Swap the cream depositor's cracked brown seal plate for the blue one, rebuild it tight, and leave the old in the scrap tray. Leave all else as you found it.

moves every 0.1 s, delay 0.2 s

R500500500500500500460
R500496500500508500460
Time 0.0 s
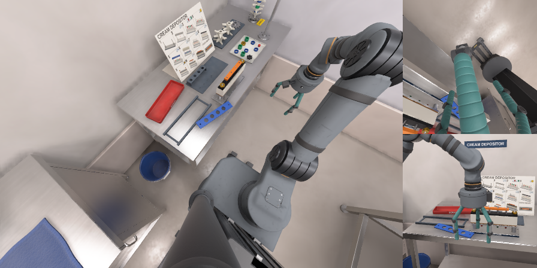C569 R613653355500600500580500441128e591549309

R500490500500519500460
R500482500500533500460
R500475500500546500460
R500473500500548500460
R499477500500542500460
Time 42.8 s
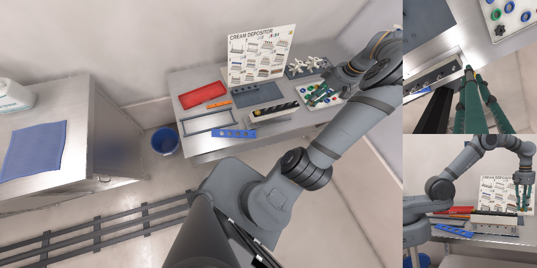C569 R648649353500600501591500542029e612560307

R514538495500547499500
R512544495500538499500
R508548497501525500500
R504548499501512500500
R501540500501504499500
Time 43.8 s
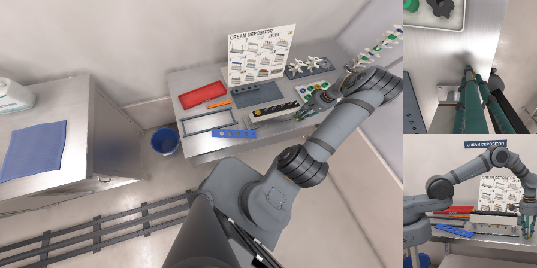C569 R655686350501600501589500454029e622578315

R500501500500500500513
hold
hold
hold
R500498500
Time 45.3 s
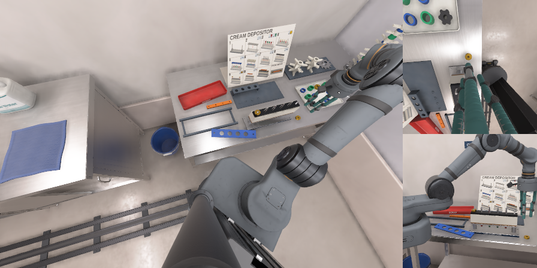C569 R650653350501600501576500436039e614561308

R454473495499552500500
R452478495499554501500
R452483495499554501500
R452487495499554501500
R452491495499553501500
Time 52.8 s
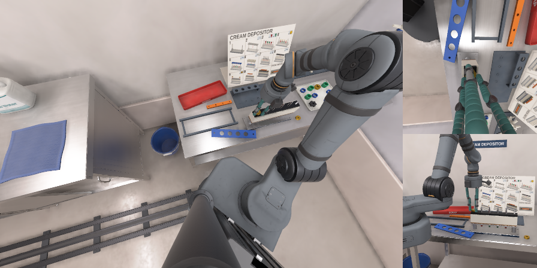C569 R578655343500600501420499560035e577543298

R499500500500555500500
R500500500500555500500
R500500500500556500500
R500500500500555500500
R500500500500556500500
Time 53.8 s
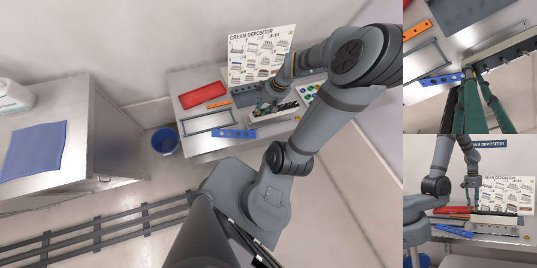C569 R578655343500600501590499544036e573541300

R500500500500555500500
R500500500500555500500
R500500500500556500500
R500500500500556500500
R500500500500555500500
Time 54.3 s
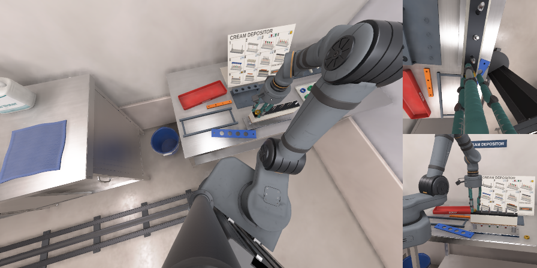C569 R578655343500600501584500446036e570541301

R500500500500555500500
R500500500500555500500
R500500500500556500500
R499500500500556500500
R499500500500555499500
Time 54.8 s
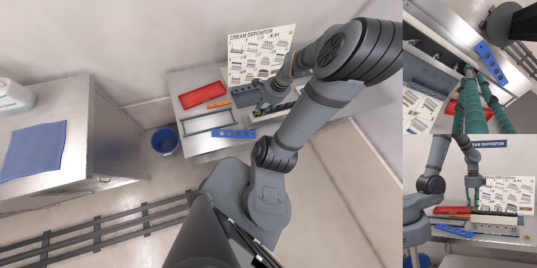C569 R578655343500600501497501400036e566541301

R500500501500552499500
R500500501500535500500
R500500500500515500480
R500500500500496500500
R500500500500482500500
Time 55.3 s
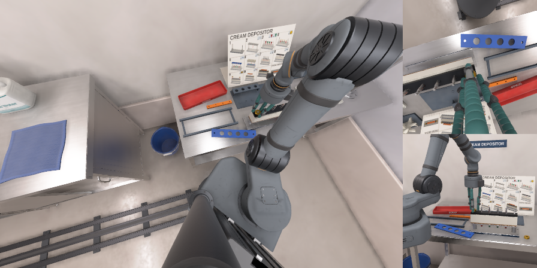C569 R578655343500600501424500435035e563541302

R500500500500466500500
R500500500500454500500
R500500500500448500500
R500499500500446500500
R500499500500447500500
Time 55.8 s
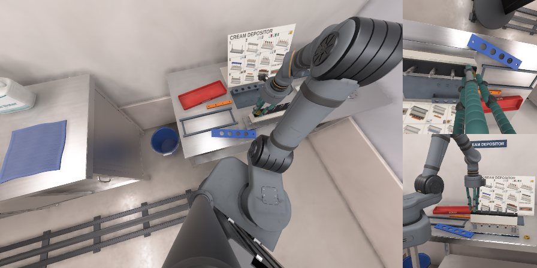C569 R578655343500600501469500405029e565541302

R500499500500447500500
R500499500500447500500
R500500500500447500500
R500500500500448500500
R500499500501448500500
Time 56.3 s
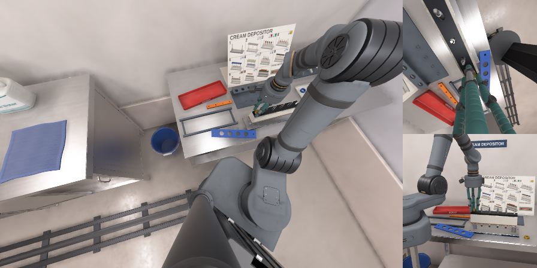C569 R578655343500600500563500423029e568541301

R500499500501447500500
R500499500500446500500
R500499500500446500500
R500499500500447500500
R500499500500447500500
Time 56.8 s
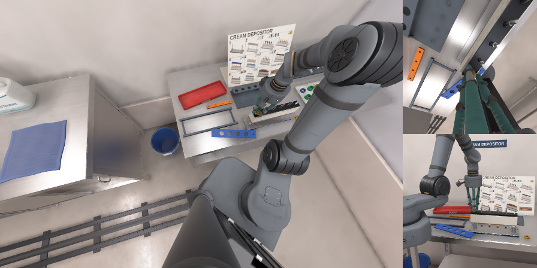C569 R578655343500600500599500510029e571541300

R500499500500447500500
R500499500500447500500
R500499500500446500500
R500499500500447500500
R500499500500447500500
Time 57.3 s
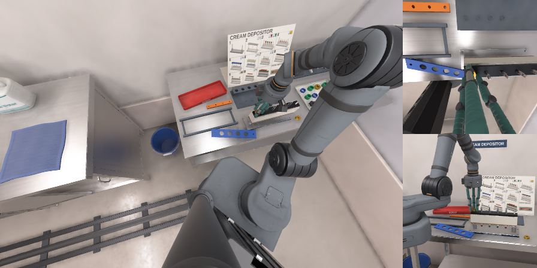C569 R578655343500600500546500589029e574541299

R500499500500447500500
R500499500500447500500
R500499500500447500500
R500499500500448500500
R500499500500456500500
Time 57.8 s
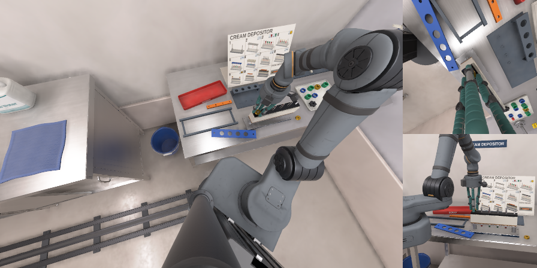C569 R578655343500600500451500587029e576542299

R500499500500465500500
R500500500500480500500
hold
hold
R500500500500512500510
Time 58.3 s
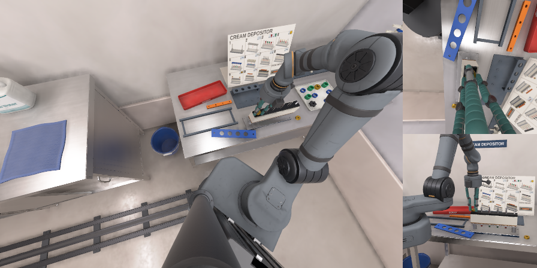C569 R578655343500600501410500543029e578543298

R500500500500525500507
R500500500500538500500
R500500500500549500500
R500500500500554500500
R500500500500555500500
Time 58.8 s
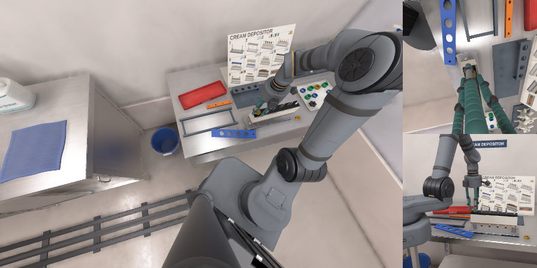C569 R578655343500600501436500576036e577543298

R500500499500555500500
R500500500500555500500
R500500500500555500500
R500500500500554500500
R500500500500554500500
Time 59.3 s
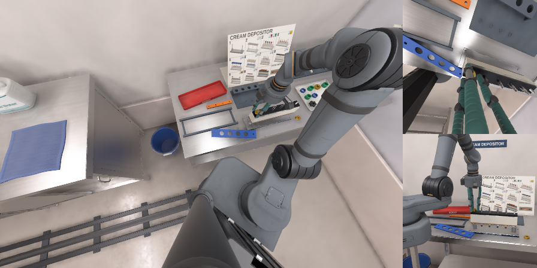C569 R578655343500600501532499595036e575542299

R500500500500555500500e491498502
R500500500500555500500
R499500500500554500500
R500499500500555500500
R501500500500554500500
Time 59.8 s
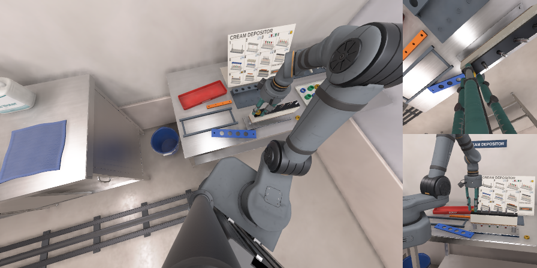C569 R578655343500600501597500523036e572541300

R500500500500555500500
R499500500500555500500
R500500500500554500500
R500500500500554500500
R500500500500555500500
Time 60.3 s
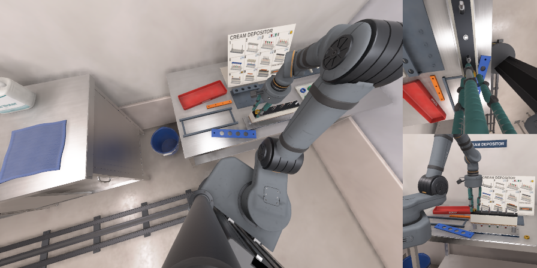C569 R578655343500600501570501429036e569540300

R500500500500555500500
R500500500500554500500
R500500500499555500500
R500500500499554500500
R500500500500551499500
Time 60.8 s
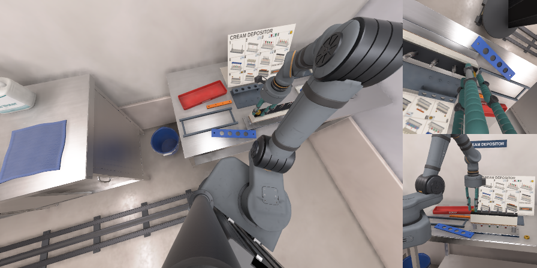C569 R578655343500600501476501403036e565540301

R500500500500534499500
R500500500500515500480
R500500500500497500500
R501500500500483499500
R500500500500466499500
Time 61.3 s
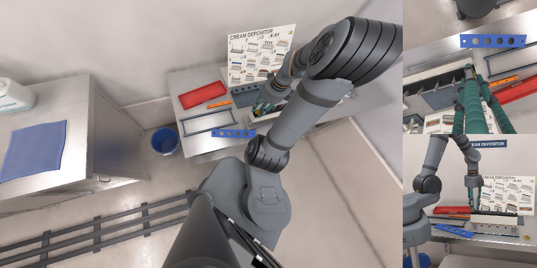C569 R578655343500600501424500434032e563541302

R500500500500453500500
R500500500500447500500
R500500500500447500500
R500500500500447500500
R500500500500447500500
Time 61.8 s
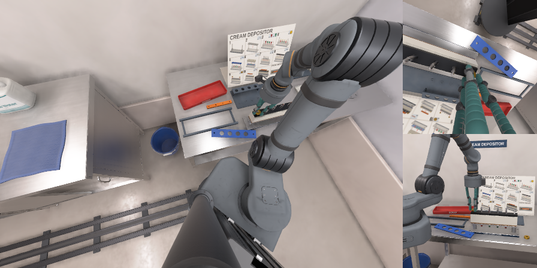C569 R578655343500600501489501401028e565541301

R500500500500446500500
R500500500500446500500
R500500500500447500500
R500500500500447500500
R500500500500447500500
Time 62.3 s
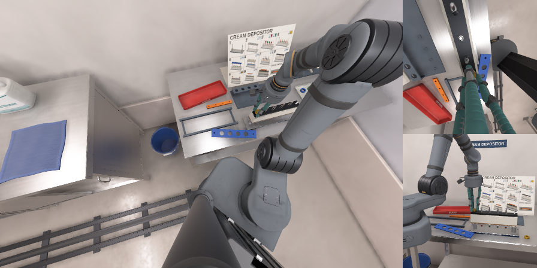C569 R578655343500600501577500436028e568540301

R500500500500447500500
R500500500500447499500
R500500500500447499500
R500500500500446500500
R500500500500447500500
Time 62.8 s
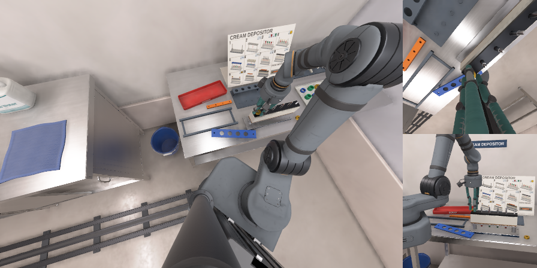C569 R578655343500600501596500529028e572541300

R500500500500447500500
R500500500500447500500
R500500500500447500500
R500500500500446500500
R500500500500446500500
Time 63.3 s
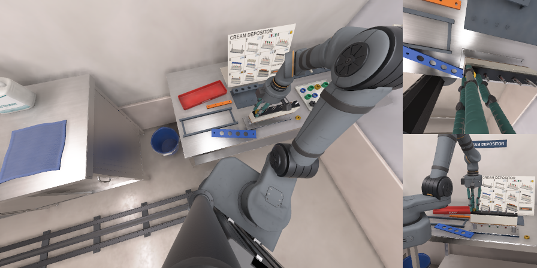C569 R578655343500600501528499596028e575541299

R500500500500447500500
R500500500500447500500
R500500500500448500500
R500500500500455500500
R500500500500466500500
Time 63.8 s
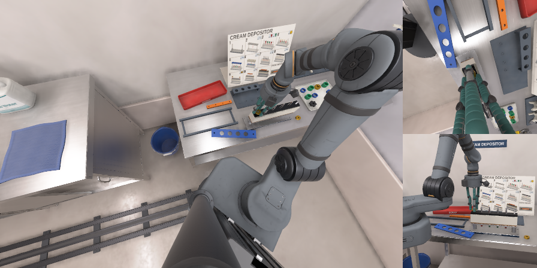C569 R578655343500600500435500576028e577542298

R500500500500481500500
R500500500500493500500
hold
hold
R500500500500512500510
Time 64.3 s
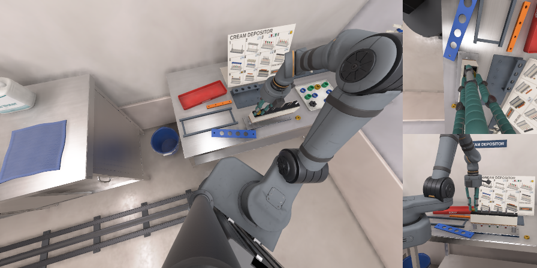C569 R578655343500600500410500543028e578543298

R500500500500525500508
R500500500500539500500
R500500500500549500500
R500500500500553500500
R500500500500555500500
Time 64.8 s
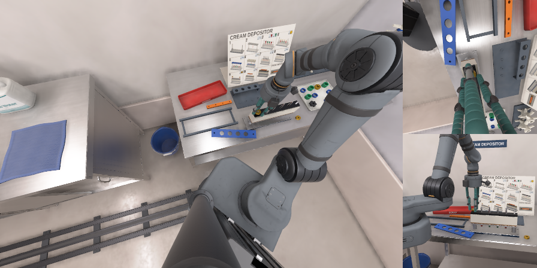C569 R578655343500600500436500577036e577542298

R500500500500555500500
R500500500500555500500
R500500500500555500500
R500500500500554500500
R500500500500554500500
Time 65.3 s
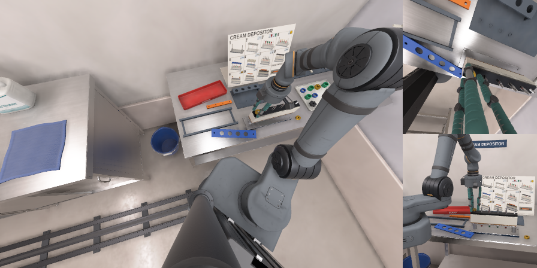C569 R578655343500600501532499595036e575542298

R500500500500555500500
R500500500500555500500
R500500500500554500500
R500500500500554500500
R500500500500555500500
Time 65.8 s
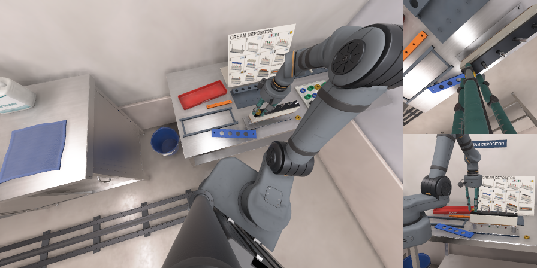C569 R578655343500600501597500523036e573541299

R500500500500555500500e490499503
R500500500500555500500
R499500500500555500500
R500500500500555500500
R501500500500555500500
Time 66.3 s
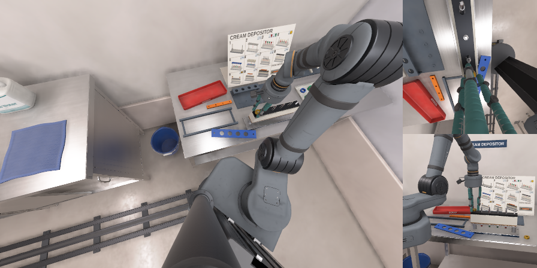C569 R578655343500600501570501429036e569540300

R500500500500554500500
R499500500500554500500
R500500500500554500500
R500500500500555500500
R500500500499551500500
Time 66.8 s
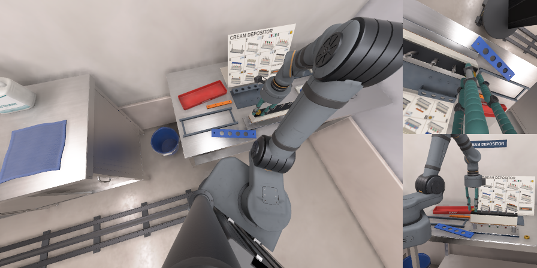C569 R578655343500600501476501403036e565540301

R500500500499535500500
R500500500500515499480
R500500500500497499500
R500499500500482500500
R501500501500466500500
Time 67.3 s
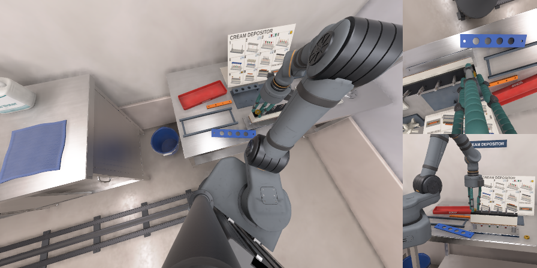C569 R578655343500600501424500435034e563541302

R500500500500453500500
R500500500500448500500
R500500500500447500500
R500500500500447500500
R500500500500446500500
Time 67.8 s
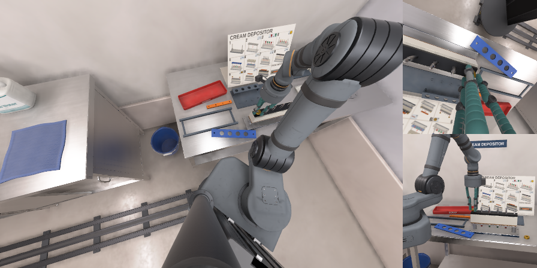C569 R578655343500600500488500401028e565541302

R500500500500446500500
R500500500500447500500
R500500500500447500500
R500500500500447500500
R500500500500447500500
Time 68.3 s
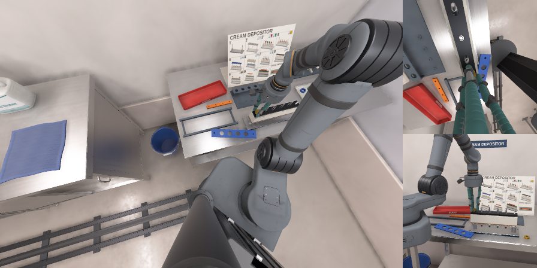C569 R578655343500600500577500436028e568540301

R500500500500447500500
R500500500500447500500
R500500500500447500500
R500500500500447500500
R500500500500446500500
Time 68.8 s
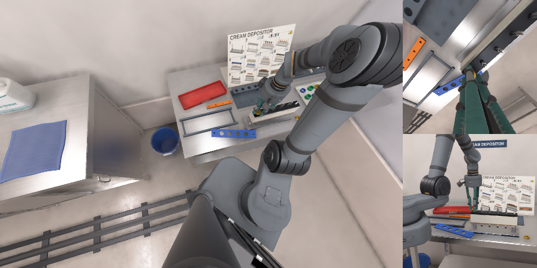C569 R578655343500600501596500529028e572541300

R500500500500446500500
R500500500500447500500
R500500500500447500500
R500500500500447500500
R500500500500447500500
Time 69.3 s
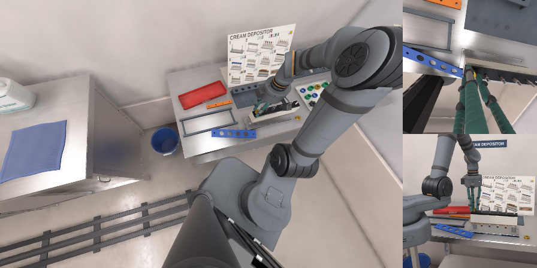C569 R578655343500600501518499598028e575542299

R500500500500447500500
R500500500500447500500
R500500500500448500500
R500500500500456500500
R500500500500466500500
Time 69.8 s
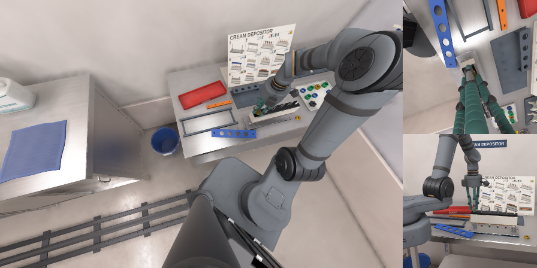C569 R578655343500600501435500576028e577542298

R500500500500481500500
hold
R500500500500499500500
hold
hold
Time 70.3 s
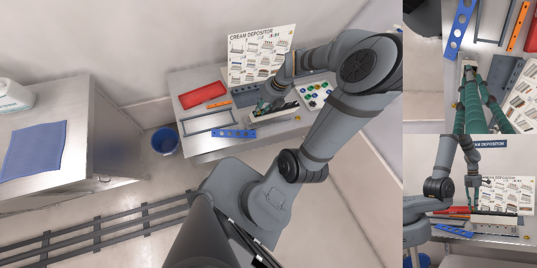C569 R578655343500600501410500543028e578543298

R500500500500512500510
R500500500500525500508
R500500500500538500500
R500500500500549500500
R500500500500554500500
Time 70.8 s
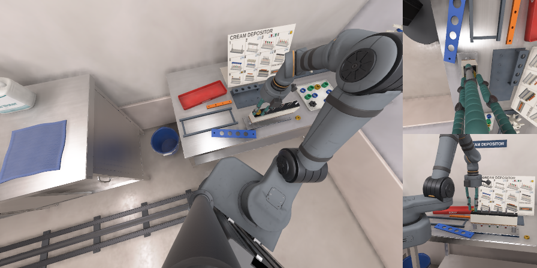C569 R578655343500600501423500564036e578542298

R500500500500555500500
R500500500500555500500
R500500500500554500500
R500500500500554500500
R500500500500555500500
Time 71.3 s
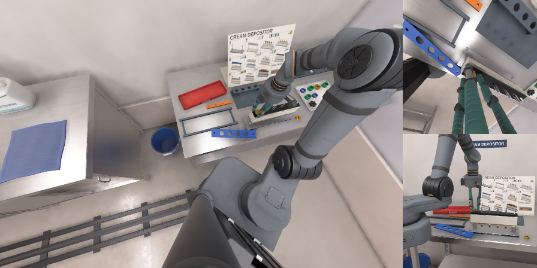C569 R578655343500600501512499599036e576542298

R500500500500555500500
R500500500500555500500
R500500500500554500500
R500500500500554500500
R500500500500554500500
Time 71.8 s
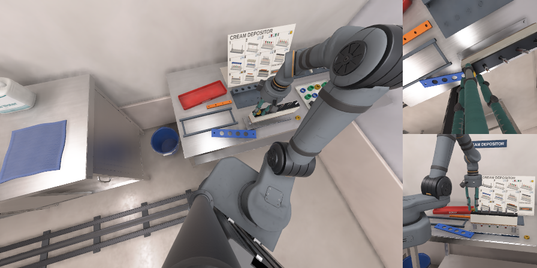C569 R578655343500600501591500542036e573541299

R500500500500555500500
R500500500500555500500
R500500500500555500500
R500500500500555500500
R500500500500554500500e489499502
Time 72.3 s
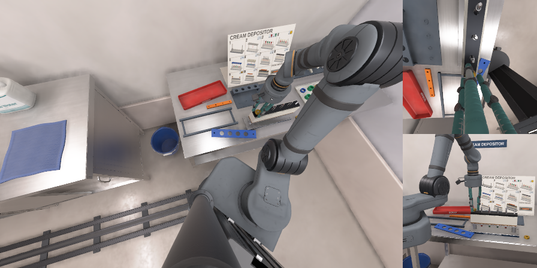C569 R578655343500600501583500444036e570540300

R500500500500555500500
R499500500500554500500
R500500500500555500500
R500500500500554500500
R500500500499554500500
